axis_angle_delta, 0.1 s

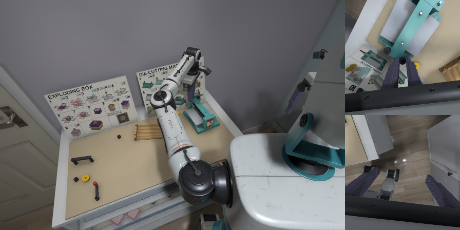R 380 -221 256, 0 0 -100, 2 -100 0, 128. L 615 230 128, 0 0 -100, -92 39 0, 17. Base. Camera -136 272 784, 68 6 -73, 3 -100 -6

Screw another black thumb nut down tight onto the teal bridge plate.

right position: 0.0 0.0 0.0
left position: 0.0 0.0 -0.5; rotation: -0.82 -0.50 -0.30 0.1; gripper: 0.0
base: 0.0 0.0 0.0
